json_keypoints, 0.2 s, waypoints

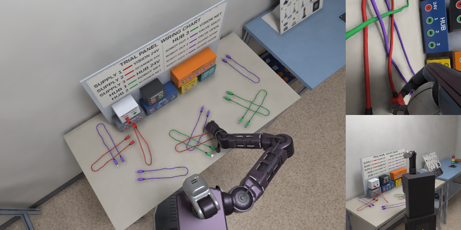R 485 -171 13, 45 -35 -83, 62 79 0, 4, tips 13 27 104, 13 50 105, 5 37 55, -8 35 49, -18 35 44. Base. Camera 41 89 1322, 38 -3 -92, -9 -100 -1
{"arm": {"points": [431.3, -130.0, 112.2, 477.4, -180.8, 13.1, 492.1, -162.2, 13.2], "thumb": [13.2, 27.3, 104.4], "index": [13.4, 50.0, 104.9], "middle": [5.3, 37.3, 54.8], "ring": [-8.4, 35.1, 49.0], "little": [-18.4, 34.6, 44.3]}, "base": [0.0, 0.0, 0.000]}

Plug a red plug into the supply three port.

{"arm": {"points": [420.2, -130.1, 104.1, 482.3, -177.5, 12.4, 492.5, -160.3, 12.6], "thumb": [13.3, 32.5, 103.1], "index": [14.2, 44.8, 103.3], "middle": [5.2, 37.4, 55.0], "ring": [-8.4, 35.1, 49.1], "little": [-17.6, 33.8, 43.8]}, "base": [0.1, -0.1, 0.000]}
